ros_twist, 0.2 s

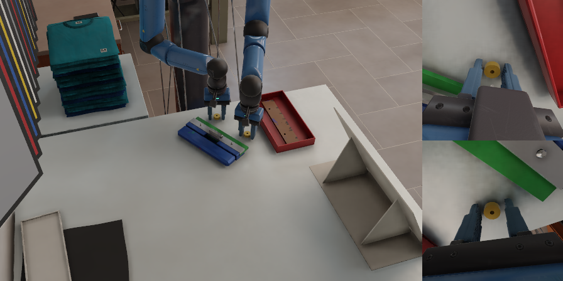R 320 -123 15, 0 0 -100, -50 -87 0, 40. L 464 -77 15, 0 0 -100, 80 59 0, 35. Camera 1445 -810 1186, -61 36 -70, 51 86 0

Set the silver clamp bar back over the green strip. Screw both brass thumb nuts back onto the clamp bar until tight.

right_twist: {linear: {x: 0.000, y: 0.000, z: 0.000}, angular: {x: 0.00, y: 0.00, z: 0.00}}
right_gripper: {position: 0.017}
left_twist: {linear: {x: 0.000, y: 0.000, z: 0.000}, angular: {x: 0.00, y: 0.00, z: 0.00}}
left_gripper: {position: 0.015}
